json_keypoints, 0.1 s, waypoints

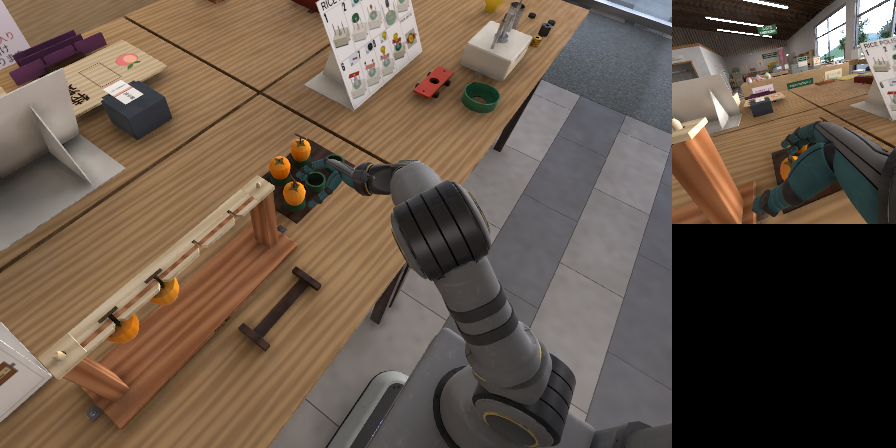R 547 -153 130, 47 69 -56, 83 -56 0, 68, tips 12 -1 105, 18 79 105, 3 79 105. Base. Camera 213 255 757, 30 -49 -82, -80 -60 6
{"arm": {"points": [491.2, -234.9, 197.1, 510.8, -128.1, 129.8, 583.3, -177.2, 130.0], "thumb": [12.5, -0.7, 104.8], "index": [18.1, 79.4, 105.4], "middle": [3.0, 79.5, 105.3]}, "base": [0.0, 0.0, 0.000]}

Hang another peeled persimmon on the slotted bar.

{"arm": {"points": [523.8, -285.0, 183.8, 529.8, -177.1, 115.5, 607.9, -217.0, 115.6], "thumb": [12.6, -1.5, 104.7], "index": [18.0, 79.2, 105.3], "middle": [3.0, 79.6, 105.3]}, "base": [0.8, 0.8, -0.001]}
